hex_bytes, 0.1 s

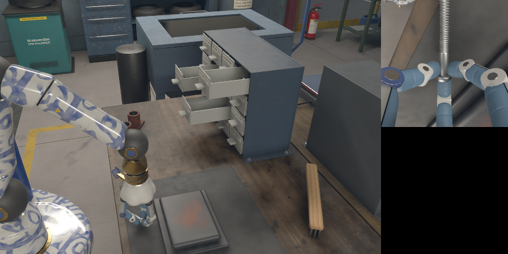R -133 705 649, 1 100 1, 95 -1 31, 8, tips 0 -13 145, 10 6 145, -11 6 145. Camera 729, 0 53 85, 100 0 0

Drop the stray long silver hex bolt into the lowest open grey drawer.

84C8237687EB7FC7F1FFF8007F380180D8068077F3806806
